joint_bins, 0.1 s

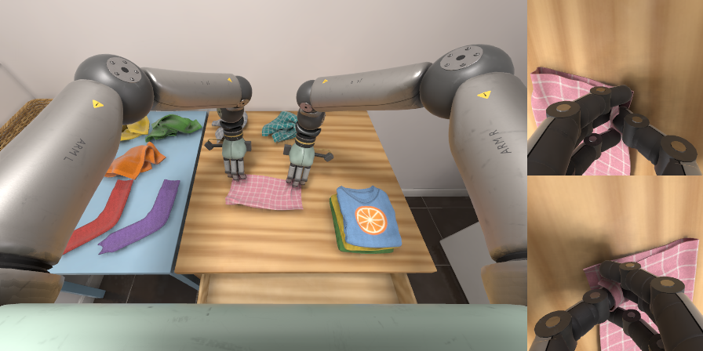R joints 97 13 -128 72 -59 35 -22, 543 -108 828, -30 10 -95, -95 10 31, 0, tips 0 -4 145, 23 -4 145, 0 11 149, -23 -5 145. L joints 95 2 -131 57 -66 42 -42, 566 90 829, -32 -2 -95, 94 -13 -32, 0, tips 0 6 146, 23 4 145, 0 -11 148, -23 0 145. Torso joints 727. Base. Head 0 54. Camera 129 0 1443, 58 0 -82, 0 -100 0

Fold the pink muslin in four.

128 129 128 129 128 127 128 0 128 128 128 128 128 128 128 128 128 128 128 128 128 129 128 129 128 127 128 0 128 128 128 128 128 128 128 128 128 128 128 128 128 128 128 128 128 128
